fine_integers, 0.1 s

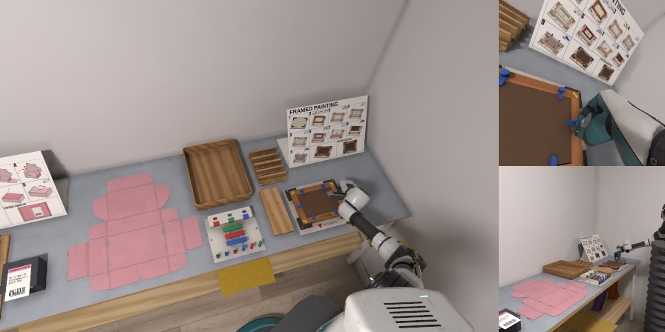R 356 -643 45, 4 -6 -100, 66 -75 7, 2, tips 15 34 124, 16 58 125, 7 45 63, -10 42 56, -22 42 51. Base. Camera 126 200 1292, 40 -41 -82, -65 -76 6
35646,-64304,4471,28744,10929,276,209,1539,3446,12402,1639,5784,12519,678,4526,6313,-1024,4160,5634,-2202,4192,5108,0,0,0

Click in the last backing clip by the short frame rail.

35681,-64341,4576,28734,10933,279,417,1534,3150,12406,1640,6090,12523,675,4477,6331,-998,4135,5659,-2142,4163,5095,-3,13,0
